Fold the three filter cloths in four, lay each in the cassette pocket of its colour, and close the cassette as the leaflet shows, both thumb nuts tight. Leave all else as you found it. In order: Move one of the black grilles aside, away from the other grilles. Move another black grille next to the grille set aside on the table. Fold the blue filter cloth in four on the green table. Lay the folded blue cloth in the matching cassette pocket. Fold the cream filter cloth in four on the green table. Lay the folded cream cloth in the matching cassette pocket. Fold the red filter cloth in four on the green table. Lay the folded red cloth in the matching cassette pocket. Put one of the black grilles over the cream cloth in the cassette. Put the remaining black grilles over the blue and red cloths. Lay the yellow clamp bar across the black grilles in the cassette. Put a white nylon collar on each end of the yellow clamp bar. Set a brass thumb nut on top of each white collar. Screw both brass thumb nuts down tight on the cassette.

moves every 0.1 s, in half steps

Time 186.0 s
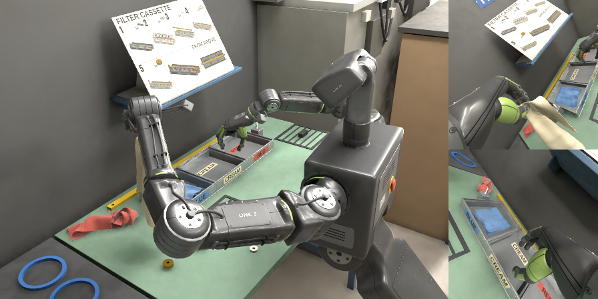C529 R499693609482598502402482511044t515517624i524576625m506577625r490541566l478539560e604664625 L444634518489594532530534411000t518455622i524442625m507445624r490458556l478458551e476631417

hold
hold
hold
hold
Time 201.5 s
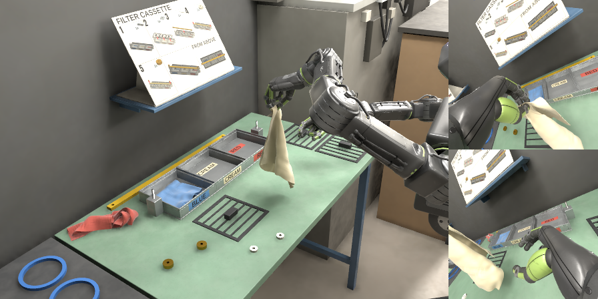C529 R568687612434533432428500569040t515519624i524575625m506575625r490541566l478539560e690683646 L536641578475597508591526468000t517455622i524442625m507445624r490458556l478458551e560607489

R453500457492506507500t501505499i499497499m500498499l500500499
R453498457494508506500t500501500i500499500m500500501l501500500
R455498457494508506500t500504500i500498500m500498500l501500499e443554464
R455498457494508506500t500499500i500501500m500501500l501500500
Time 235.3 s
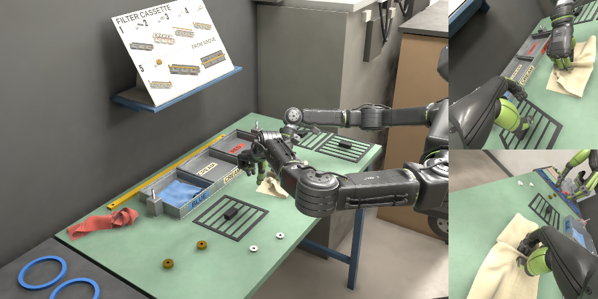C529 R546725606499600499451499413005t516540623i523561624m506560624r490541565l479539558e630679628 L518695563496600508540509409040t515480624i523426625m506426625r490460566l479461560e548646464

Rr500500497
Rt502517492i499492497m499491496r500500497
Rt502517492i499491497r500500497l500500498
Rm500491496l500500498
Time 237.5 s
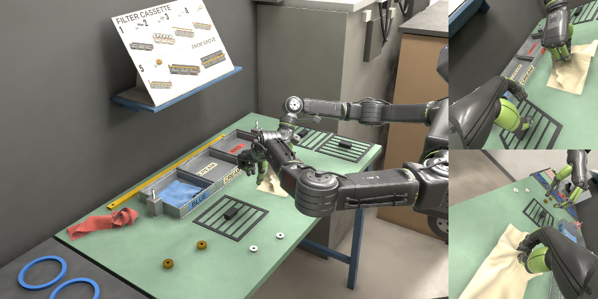C529 R546714607499600499451499413000t516545622i524557625m506556624r490543556l478542551e630674629 L518695564496600508540509409040t515480624i523426625m506426625r490460566l479461560e548646464

R502458500
R502460500
R502470500
hold
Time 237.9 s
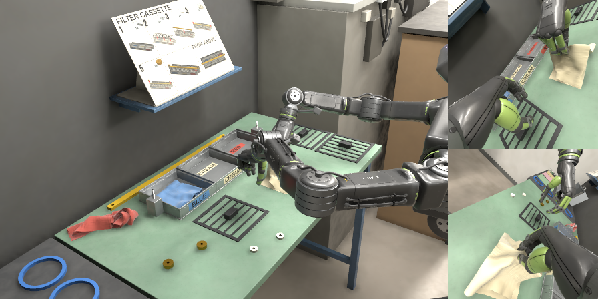C529 R546705607499600499451499413000t515545622i523558625m505556624r490543556l478542551e629671630 L518695564496600508540509409040t515480624i523426625m506426625r490460566l479461560e548646464

hold
hold
hold
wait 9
R504480500
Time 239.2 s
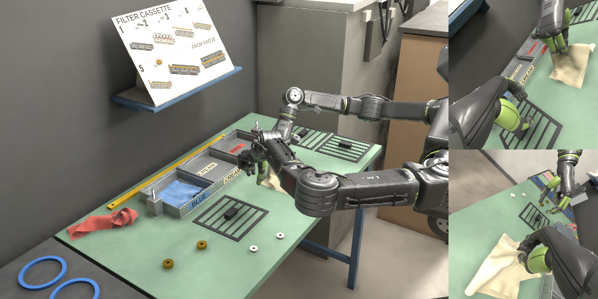C529 R547705607500600499451499413000t515545622i523558625m505556624r490543556l478542551e629671630 L518695564496600508540509409040t515480624i523426625m506426625r490460566l479461560e548646464

R502464500
R502458500
R504462498
R504460498
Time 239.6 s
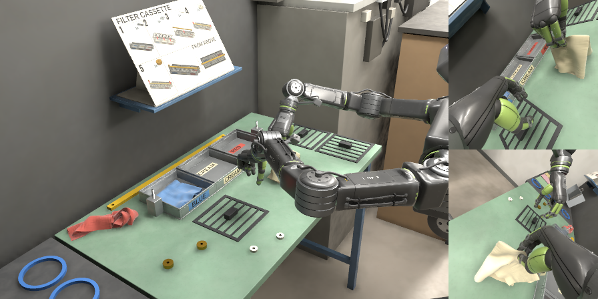C529 R547696606499600499451499413000t515545622i523558625m505556624r490543556l478542551e628667630 L518695564496600508540509409040t515480624i523426625m506426625r490460566l479461560e548646464

R502462500500502500500
R504472500500512500500e509484509
R508480497498524502500
R510486497498532502500
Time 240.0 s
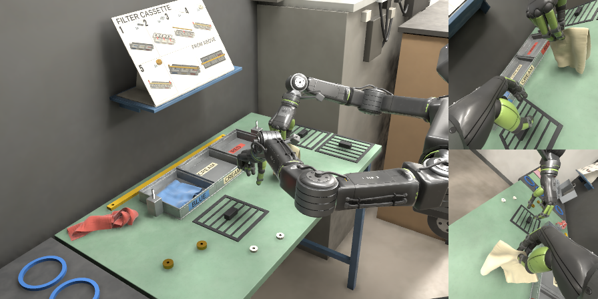C529 R547691606499600499441498420000t515545622i523558625m505556624r490543556l478542551e630664633 L518695563496600508540509409040t515480624i523426625m506426625r490460566l479461560e548646464

R510488497498532500500
R508488497500532500500
R508486497500532502500
R508486495500532502500
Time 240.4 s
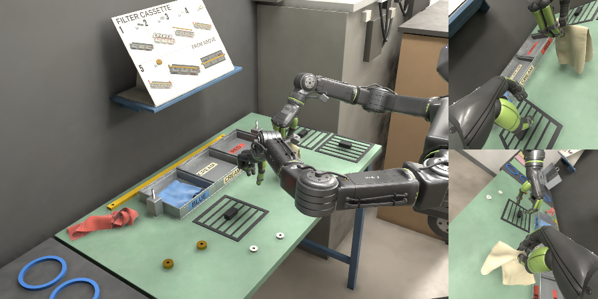C529 R548689606498600499423498436000t515545622i523557625m505555624r490543556l478542551e635665637 L518695564496600508540509409040t515480624i523426625m506426625r490460566l479461560e548646464

R508488495500532500500
R508488495498530500500
R508486497498530502500
R508486497500532502500
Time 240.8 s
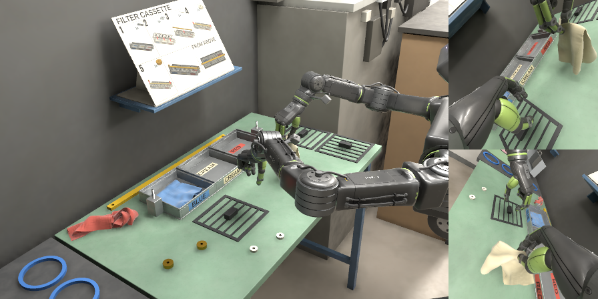C529 R549687605497600499410497456000t515545622i523557625m505555624r490543556l478542551e639665639 L518695564496600508540509409040t515480624i523426625m506426625r490460566l479461560e548646464

R508486497500532500500
R508486495500532500500
R508488495500532500500
R508488495500532502500
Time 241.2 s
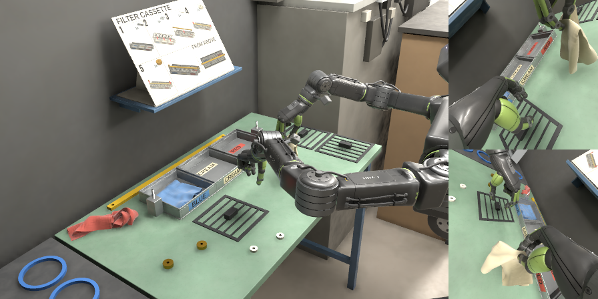C529 R550684604497600500403497476000t515545622i523557625m505555624r490543556l478542551e640663640 L518695564496600508540509409040t515480624i523426625m506426625r490460566l479461560e548646464

R508488495500532502500t503520490e500486502
R510486497500532500500
R508486497500528500500
R506492498500518500500
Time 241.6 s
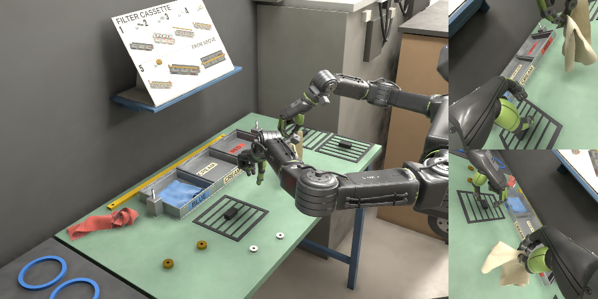C529 R552682603496600500400496501000t515545622i523557625m505555624r490543556l478542551e640661641 L518695564496600508540509409040t515480624i523426625m506426625r490460566l479461560e548646464

hold
hold
hold
hold
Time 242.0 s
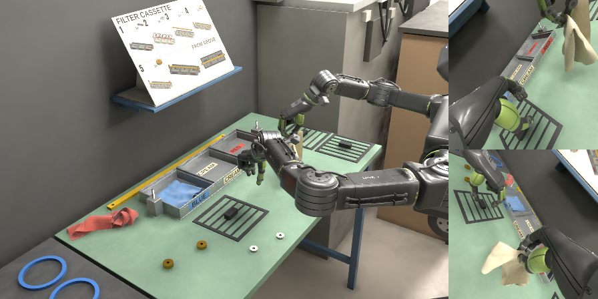C529 R552682603496600501400496502000t515545622i523557625m505555624r490543556l478542551e640660640 L518695564496600508540509409040t515480624i523426625m506426625r490460566l479461560e548646464

hold
hold
hold
hold
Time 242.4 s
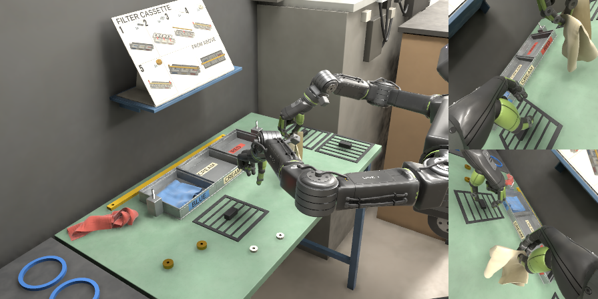C529 R552682603496600501400496502000t515545622i523557625m505555624r490543556l478542551e640660640 L518695564496600508540509409040t515480624i523426625m506426625r490460566l479461560e548646464

hold
hold
hold
hold
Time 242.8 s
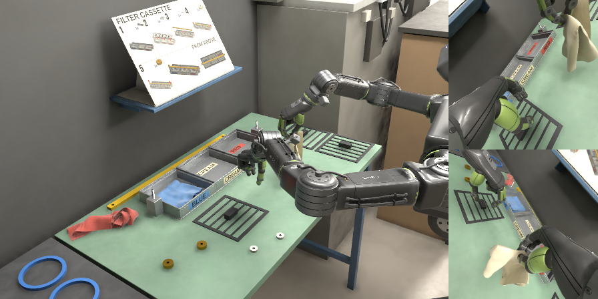C529 R552682603496600501400496502000t515545622i523557625m505555624r490543556l478542551e640660640 L518695564496600508540509409040t515480624i523426625m506426625r490460566l479461560e548646464

hold
hold
hold
hold
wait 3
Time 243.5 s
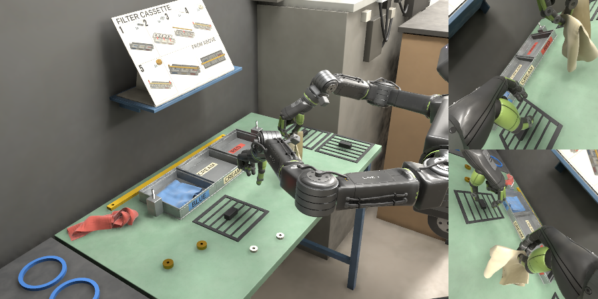C529 R552682603496600501400496502000t515545622i523557625m505555624r490543556l478542551e640660640 L518695564496600508540509409040t515480624i523426625m506426625r490460566l479461560e548646464

B504502500
B513506500
B524512500
L492504501500500498500 B534517500
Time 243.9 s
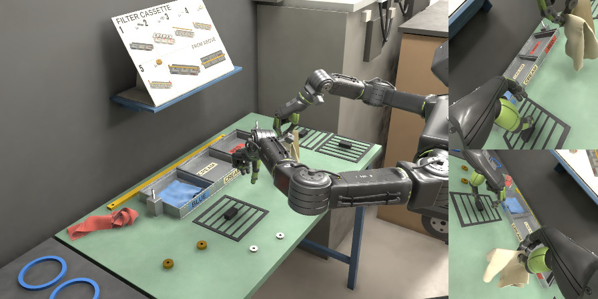C529 R545681604496600501400496502000t515545622i523557625m505555624r490543556l478542551e634661641 L511694564496600508540509409040t515480624i523426625m506426625r490460566l479461560e542646465

L492504499 B542521500
B548523500
B550524500
B550524500
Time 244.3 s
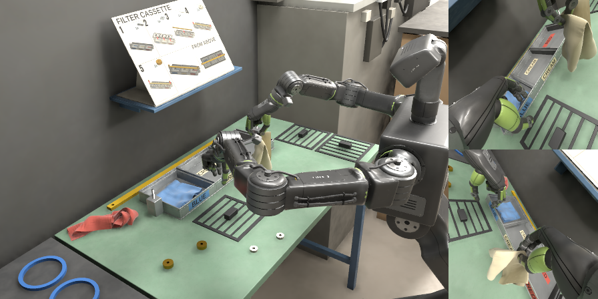C529 R520682606497600501400497502000t515545622i523557625m505555624r490543556l478542551e612661643 L486695567497600508540508409040t515480624i523426625m506426625r490460566l479461560e520646467

B547523500
B542521500
B534517500
B524512500
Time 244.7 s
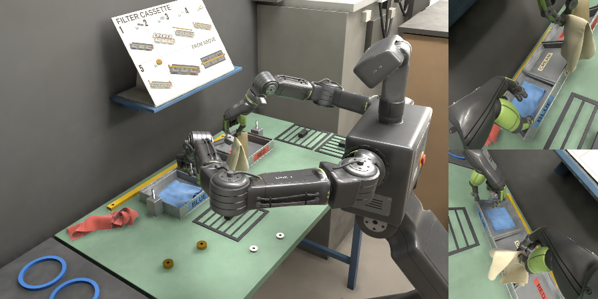C529 R501682608497600501400497502000t515545622i523557625m505555624r490543556l478542551e592660645 L467695568497600508540509409040t515480624i523426625m506426625r490460566l479461560e500646468

B513506500
hold
hold
hold
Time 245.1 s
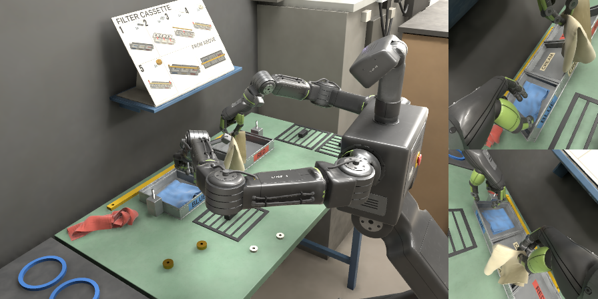C529 R501681608496600501400496502000t515545622i523557625m505555624r490543556l478542551e588660645 L467694568496600508540509409040t515480624i523426625m506426625r490460566l479461560e496646468

hold
hold
hold
hold
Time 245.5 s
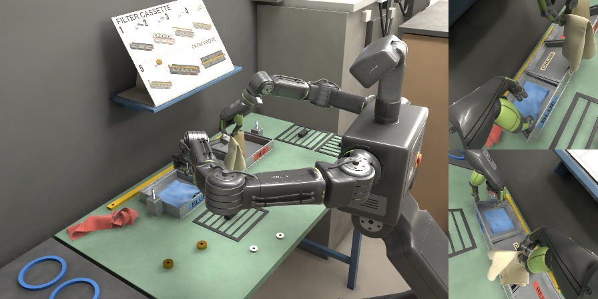C529 R500682608497600501400497502000t515545622i523557625m505555624r490543556l478542551e588660645 L466695568497600508540509409040t515480624i523426625m506426625r490460566l479461560e496646469

hold
R504496500
hold
hold
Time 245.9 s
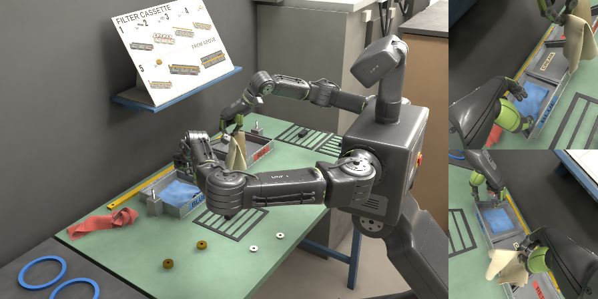C529 R500682608496600501400496502000t515545622i523557625m505555624r490543556l478542551e588660645 L466695568496600508540509409040t515480624i523426625m506426625r490460566l479461560e496646469

hold
hold
R504498500
hold
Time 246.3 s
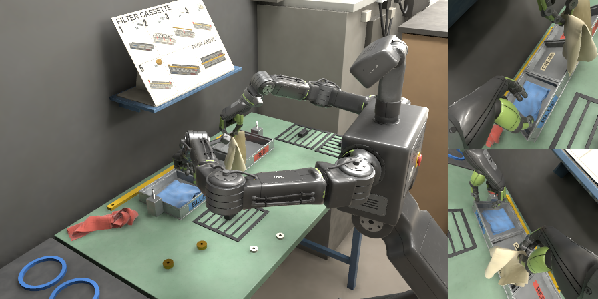C529 R500682608496600501400496502000t515545622i523557625m505555624r490543556l478542551e588660645 L466695568497600508540509409040t515480624i523426625m506426625r490460566l479461560e496646469

hold
hold
hold
hold
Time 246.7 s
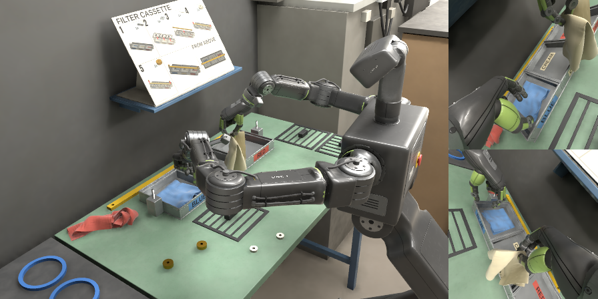C529 R500682608496600501400496502000t515545622i523557625m505555624r490543556l478542551e588660645 L466695568497600508540509409040t515480624i523426625m506426625r490460566l479461560e496646469

hold
hold
hold
hold
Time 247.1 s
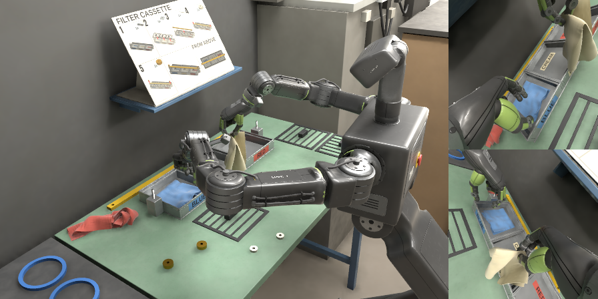C529 R500682608496600501400496502000t515545622i523557625m505555624r490543556l478542551e588661645 L466695568497600508540509409040t515480624i523426625m506426625r490460566l479461560e496646469

R506500498500514502500
R510502495500528502500
R512504493500532502500
R510502493500532504500
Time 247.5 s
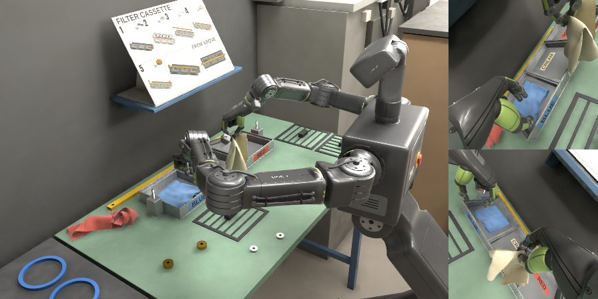C529 R502683607495600501402495521000t515546622i523557625m505555624r490543556l478542551e587661645 L466695568497600508540509409040t515480624i523426625m506426625r490460566l479461560e496646469

R510502493502532504500
R512504493502532502500
R512504493500532502500
R510502493500532502500
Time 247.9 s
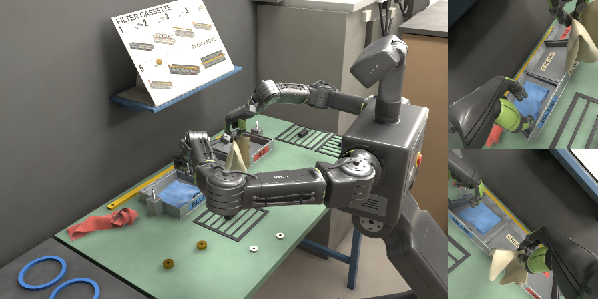C529 R503684606493600503411493544000t515546622i523557625m505555624r490543556l478542551e584661643 L466695568497600508540509409040t515480624i523426625m506426625r490460566l479461560e496646469

R510502495500534502500
R510504495502530502500
R504516500502518502500
R496528504
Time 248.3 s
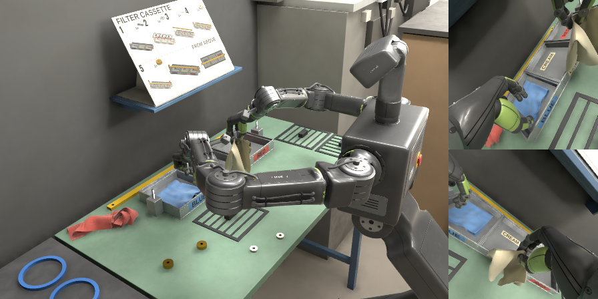C529 R504687606493600506420491559000t515546622i523557625m505555624r490543556l478542551e581662640 L466695568497600508540509409040t515480624i523426625m506426625r490460566l479461560e496646469

R495534508e504510502
R493532509
R483522515
R473516522
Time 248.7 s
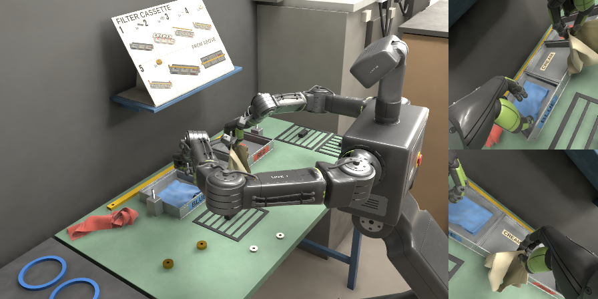C529 R500693608493600506420491559000t515546622i523557625m505555624r490543556l478542551e582664640 L466695568496600508540509409040t515480624i523426625m506426625r490460566l479461560e496646469

R470512524
R470510524
R470510524
R470512524
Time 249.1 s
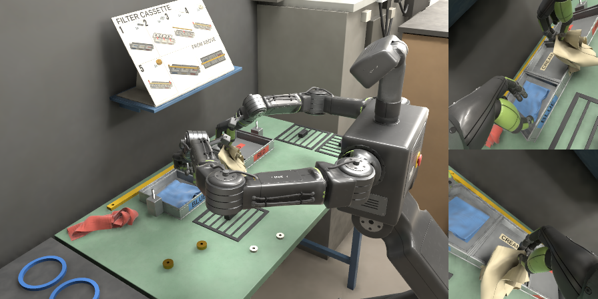C529 R493696614493600505420491559000t515546622i523557625m505555624r490543556l478542551e580665639 L466695568496600508540509409040t515480624i523426625m506426625r490460566l479461560e496646469

R470518526
R470524526
R470528524
R470528524
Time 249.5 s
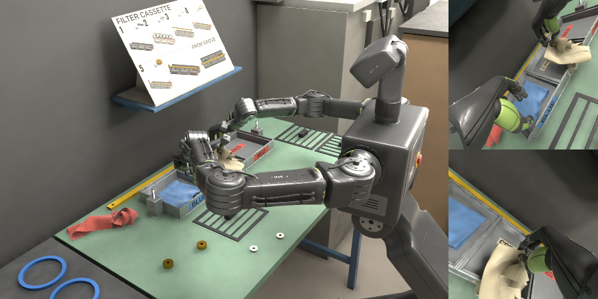C529 R486702619493600505420492559000t515546622i523557625m505555624r490543556l478542551e578667636 L466695568496600508540509409040t515480624i523426625m506426625r490460566l479461560e496646469

R470528524
R474526524
R485514515
R496502504
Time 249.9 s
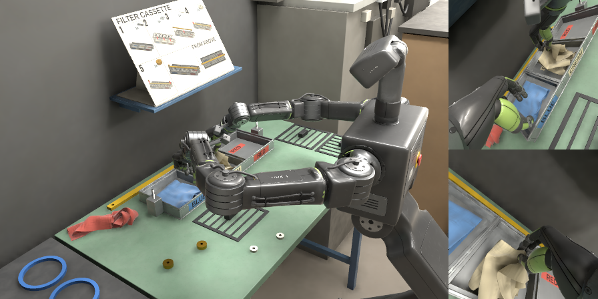C529 R481707623493600505420491559000t515546622i523557625m505555624r490543556l478542551e576669634 L466695568497600508540509409040t515480624i523426625m506426625r490460566l479461560e496646469

hold
hold
hold
hold
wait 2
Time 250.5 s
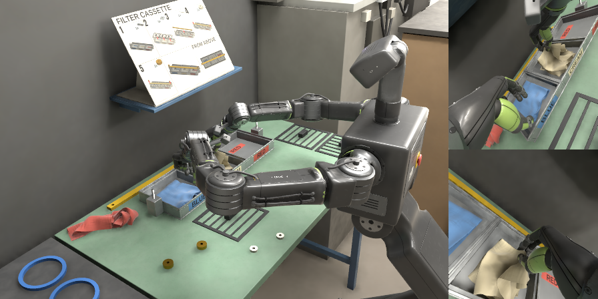C529 R481707623493600505420491559000t515546622i523557625m505555624r490543556l478542551e576669634 L466695568497600508540509409040t515480624i523426625m506426625r490460566l479461560e496646469

hold
hold
R494508506500498500500
R485518513500496500500
R483522515500494500500e491498493
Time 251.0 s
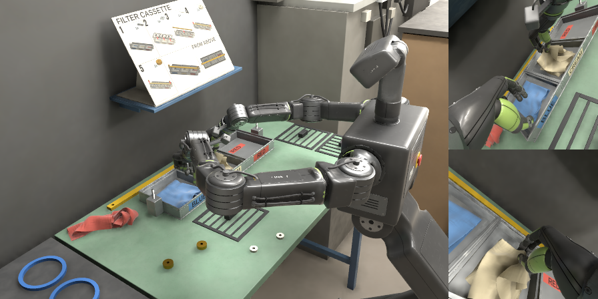C529 R478709625493600505419491557000t515546622i523557625m505555624r490543556l478542551e575670633 L466695568497600508540509409040t515480624i523426625m506426625r490460566l479461560e496646469

R483522515500494500500e493500492
R483520515500494500500
R483522515500494502500
R485524515502496504500
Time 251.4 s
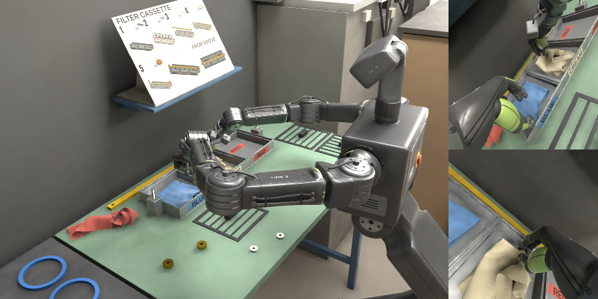C529 R474715628492600505416491554000t515546622i523557625m505555624r490543556l478542551e574670631 L466695568497600508540509409040t515480624i523426625m506426625r490460566l479461560e496646469

R487528513502500506500
R487530511502500506500
R489528509504500506500
R494516506
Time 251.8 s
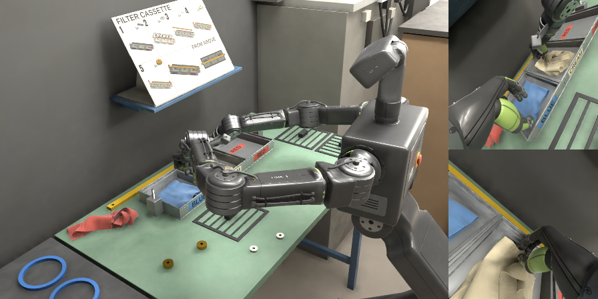C529 R471721630489599508416487553000t515546622i523557625m505555624r490543556l478542551e573674629 L466695568497600508540509409040t515480624i523426625m506426625r490460566l479461560e496646469

hold
R502496502500500502500
hold
hold
hold
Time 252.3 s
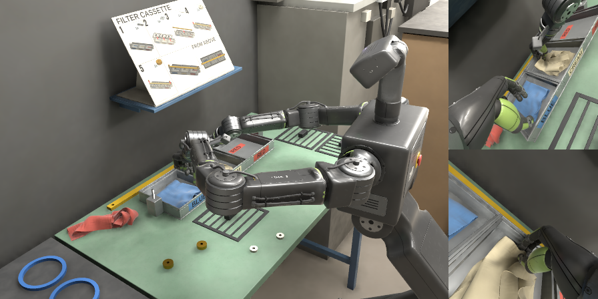C529 R470721630488599508417486553000t515546622i523557625m505555624r490543556l478542551e573674629 L466695568497600508540509409040t515480624i523426625m506426625r490460566l479461560e496646469

R502502502500492500500
R500506502500486502500
R500504502500490502500
R502500502
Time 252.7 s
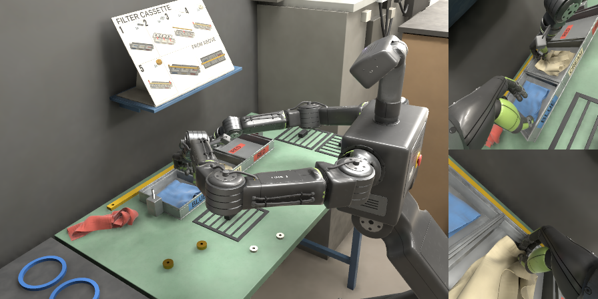C529 R470722631487599507413485548000t515546622i523557625m505555624r490543556l478542551e574675630 L466695568497600508540509409040t515480624i523426625m506426625r490460566l479461560e496646469

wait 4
R504500500
hold
hold
R502500500
hold
Rm500490495
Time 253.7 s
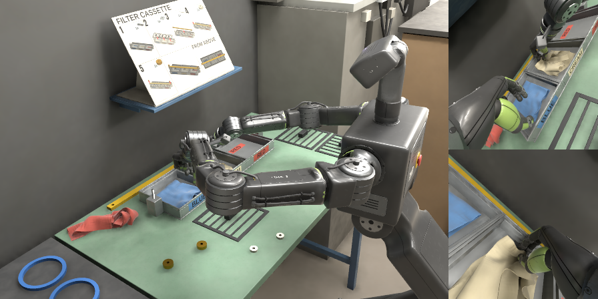C529 R470723631487599507413486547000t515546622i523557625m505555624r490543556l478542551e574675630 L466695568497600508540509409040t515480624i523426625m506426625r490460566l479461560e496646469

Rt502513495i499492497m501493497r500499502l500500501
Rt501499500i500498499m501500499r500498507l501498505
Rt500489502i501502500m501505501r500498506
Rt499487503i501503501m500505501l501498506
Rt499487502m500505501r500500502
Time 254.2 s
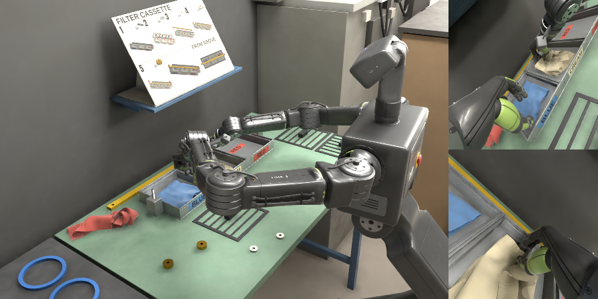C529 R470723631487599507413486547006t516538624i524559625m506559625r490541562l479539556e574675630 L466695568497600508540509409040t515480624i523426625m506426625r490460566l479461560e496646469

Rt499490501i500506501m500507501r500500502
Rt500491500i500506500m500507500r500500502l500500502
Rt500492500m500505500r500500502
Rt500494500r500500502
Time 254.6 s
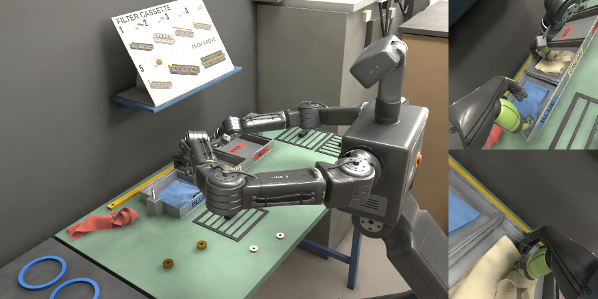C529 R470723631487599507413486547022t515528624i524566626m506565625r490540564l478539559e574675630 L466695568497600508540509409040t515480624i523426625m506426625r490460566l479461560e496646469

R504494502
R504478502
R504458500m500502501
R504446498t500502500m500501500
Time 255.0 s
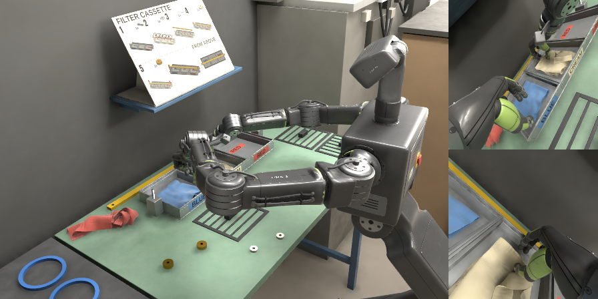C529 R470719631487599507413485547027t515524624i524566626m506567625r490540566l478539560e574673631 L466695568497600508540509409040t515480624i523426625m506426625r490460566l479461560e496646469

R506446498m500499500
R510452493500508500500m500499500e496474504
R513460491500514500500t500502500
R517464489500518498500
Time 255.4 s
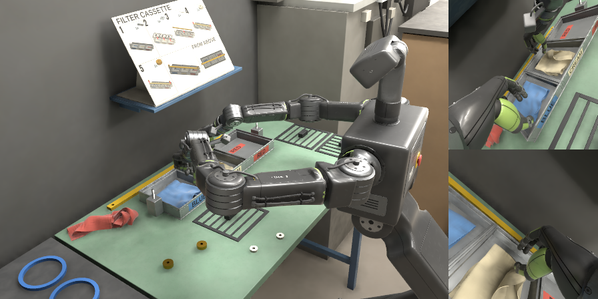C529 R472709629488599508416485552025t515527624i524566626m506566626r490540566l478539560e574668632 L466695568497600508540509409040t515480624i523426625m506426625r490460566l479461560e496646469

R517466491498518498500
R512476493498510500500
hold
R502498502
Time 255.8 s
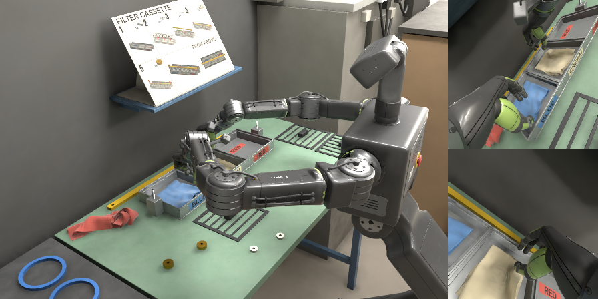C529 R474704628489599508420486559024t515528624i524566626m506566626r490540566l478539560e573667632 L466695568497600508540509409040t515480624i523426625m506426625r490460566l479461560e496646469

hold
hold
R528478496t500499501i500501500m500501500 L493486482502486502500t500501500
R553458490t500498501i500502500m500502500 L482472465504474502500i500499500m500499500
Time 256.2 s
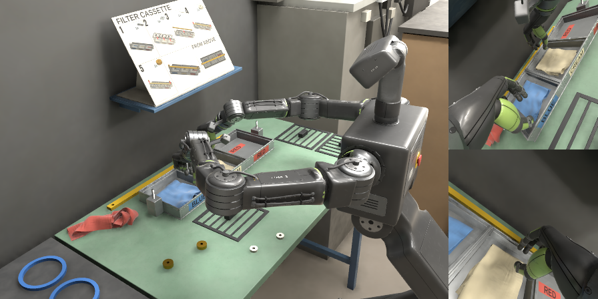C529 R475703628489599508420486559024t515527624i524567626m506566626r490540566l478539560e575666633 L465694567496600508543509410040t515480624i523426625m506426625r490460566l479461560e497646467

R563450490t500498500 L477466457504470504500
R563452490t500498500i500502500m500502500 L477468459502468504500
R561452490e532480530 L475470460502468502500
R562454492t500497500i500502500m500503500 L471470460504470502500t500501500i500499500m500499500
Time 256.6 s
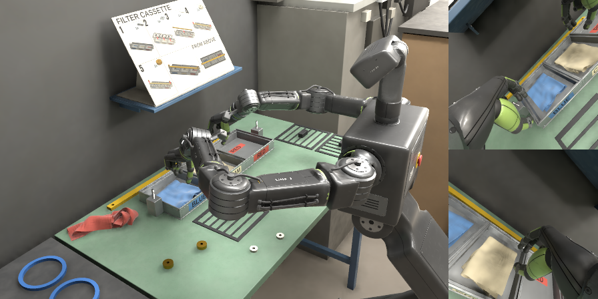C529 R489693626488599508420486559029t515525625i524569626m506569626r490540566l478539560e583663641 L459687558492599510563513423041t515481624i523425625m506425625r490460566l479461560e499644461

R570464493500492498500 L465478452504472504500
R578474493500482498500t500496500i500503500m500503500 L456488447502476506500t500502500i500498500m500499500
R582480495500476498500 L452490443502478506500m500499500e512498471
R584480496500474500500t500497500i500504500m500503500 L452490443502476506500m500499500
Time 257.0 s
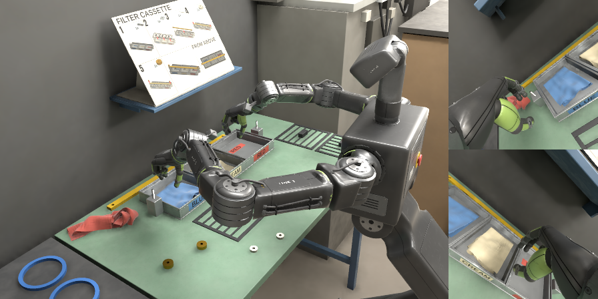C529 R504686624488599507414486550035t515521625i524572626m506572626r490540566l478539560e594662649 L449684547487599511576517437044t514483624i523423625m506424625r490460566l479461560e501643454

R582480497500476500500 L452488443502476506500m500499500
R576482495500478498500 L456492447502480504500
R548488497498486498500e545490517 L472494466502488504500
R518494499 L491496489
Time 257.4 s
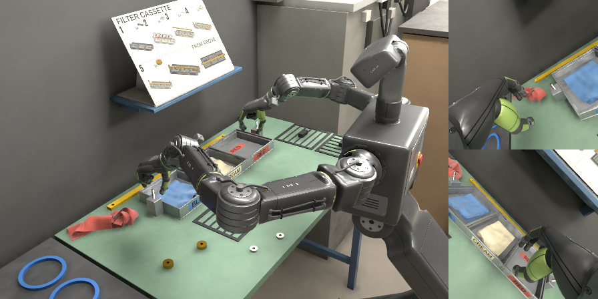C529 R518683623486599506408485536039t515520625i524575626m506574626r490540566l478539560e608661654 L440683536483598511583521449045t514483624i523423625m506423625r490460566l479461560e503644450

R504498500 L500498500500498500500
L502498500
hold
L504496500
